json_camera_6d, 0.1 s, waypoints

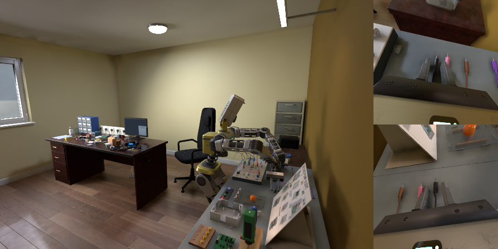R 592 434 1275, -28 72 -63, -93 -4 36, 29. L 823 363 1661, 38 56 74, 86 7 -50, 26. Base. Camera 671, -2 -99 -17
{"right": {"position": [0.592, 0.434, 1.275], "rotation": [-0.233, -0.689, -0.686, -0.933, -0.042, 0.359], "gripper": 0.029}, "left": {"position": [0.823, 0.363, 1.661], "rotation": [0.328, -0.829, 0.454, 0.863, 0.068, -0.501], "gripper": 0.026}, "base": [0.000, 0.000, 0.000]}

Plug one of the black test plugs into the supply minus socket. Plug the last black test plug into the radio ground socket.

{"right": {"position": [0.592, 0.433, 1.275], "rotation": [-0.234, -0.681, -0.694, -0.933, -0.044, 0.358], "gripper": 0.000}, "left": {"position": [0.824, 0.362, 1.660], "rotation": [0.334, -0.820, 0.465, 0.863, 0.067, -0.501], "gripper": 0.000}, "base": [0.000, 0.000, 0.000]}
